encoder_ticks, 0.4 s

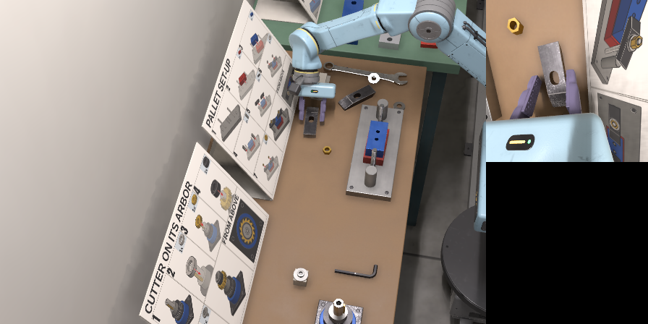R joints 7 45 4 77 15 81 41, 659 72 25, -4 62 -78, 100 7 0, 42. Torso joints 445. Base. Camera 419 1350 1617, 19 -56 -81, -97 -22 -7
2126,2561,2095,2927,2216,2973,2520,42,445,0,0,2048

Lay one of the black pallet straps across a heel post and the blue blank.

2124,2562,2096,2943,2226,2954,2516,2,445,0,0,2048
